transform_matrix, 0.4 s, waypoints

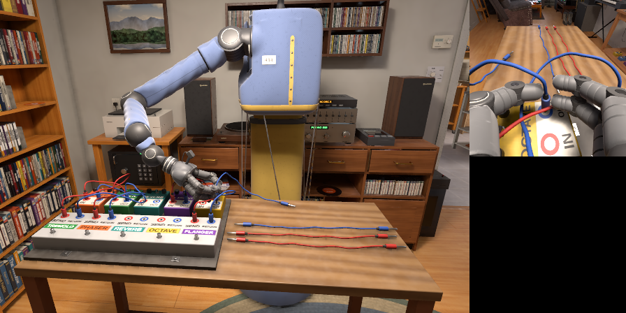R 676 -215 107, 12 90 -42, 99 -14 -1, 11, tips 0 -18 159, 15 16 160, -15 16 160. Base. Camera 1542 -36 537, -94 -13 -33, -13 99 -1
matrix: 0.062 0.991 0.121 0.676 0.415 -0.136 0.900 -0.215 0.908 -0.006 -0.419 0.107; gripper: 0.011; thumb: 0.000 -0.018 0.159; index: 0.015 0.016 0.160; middle: -0.015 0.016 0.160
base: 0.000 0.000 0.000

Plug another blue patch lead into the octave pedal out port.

matrix: 0.062 0.991 0.120 0.676 0.414 -0.135 0.900 -0.215 0.908 -0.006 -0.419 0.107; gripper: 0.002; thumb: 0.000 -0.014 0.159; index: 0.015 0.008 0.160; middle: -0.015 0.013 0.160
